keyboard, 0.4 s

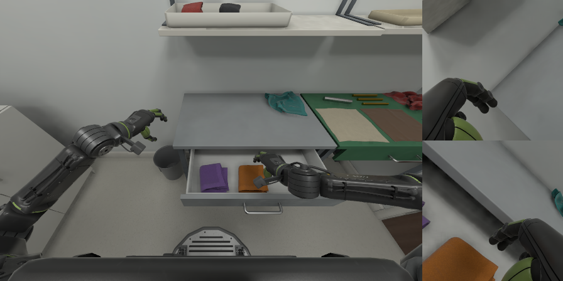R 202 519 274, -2 99 13, -11 -13 99, 82, tips 15 -2 124, 24 95 126, 7 95 125, -10 40 66, -21 39 60. L -205 392 391, 17 88 44, -34 47 -81, 70, tips 15 -4 124, 24 -89 125, 7 -89 125, -10 -40 66, -22 -39 59. Base. Head 0 50. Camera 1280, 0 76 64, 100 0 0

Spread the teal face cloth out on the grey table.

R> r17 w14 i2 x2 middle 0 -1 0
